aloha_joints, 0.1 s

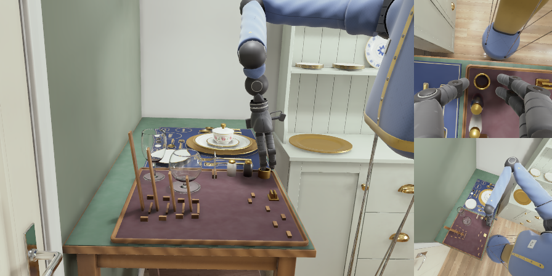R joints 97 35 -118 132 -70 -2 83, 468 -156 69, -18 -4 -98, -19 98 0, 57, tips 0 -41 176, 15 39 178, -15 39 178. Torso joints 894. Base. Camera 475 1109 510, 15 -95 -28, -99 -16 3
[1.685, 0.618, -2.053, 2.310, -1.226, -0.029, 1.443, 0.38, 0.000, -0.041, 0.176, 0.015, 0.039, 0.178, -0.015, 0.039, 0.178, 0.894, 0.000, 0.000, 0.000]

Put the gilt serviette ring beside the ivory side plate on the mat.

[1.676, 0.616, -2.056, 2.305, -1.224, -0.038, 1.439, 0.37, 0.000, -0.038, 0.176, 0.015, 0.037, 0.178, -0.015, 0.037, 0.178, 0.893, 0.000, 0.000, 0.000]
